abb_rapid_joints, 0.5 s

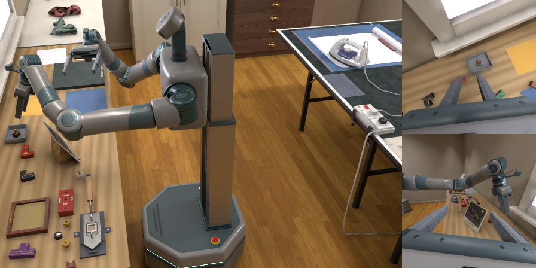R joints 32 42 8 127 -69 79 -12, 490 -199 1082, 23 95 -22, 96 -26 -11, 128. L joints 83 2 -59 74 -124 102 46, 752 -62 975, 37 -9 -93, -24 -97 0, 46. Torso joints 592. Base. Camera 281 1663 2016, -15 -80 -58, -98 18 1
T_ROB_R: MoveAbsJ [32.4,41.8,7.6,126.5,-69.0,78.7,-12.0], vmax, fine, tool0;
T_ROB_R: g_MoveTo 128.0;
T_ROB_L: MoveAbsJ [83.2,2.3,-59.1,73.9,-124.3,101.8,46.0], vmax, fine, tool0;
T_ROB_L: g_MoveTo 46.1;
Set_torso [592.3];
Set_base [0.0,0.0,0.0];

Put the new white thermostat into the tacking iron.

T_ROB_R: MoveAbsJ [32.4,41.8,7.7,126.5,-69.0,78.7,-12.1], vmax, fine, tool0;
T_ROB_L: MoveAbsJ [97.6,20.8,-75.9,98.7,-100.2,101.5,76.8], vmax, fine, tool0;
Set_base [0.0,0.2,0.0];
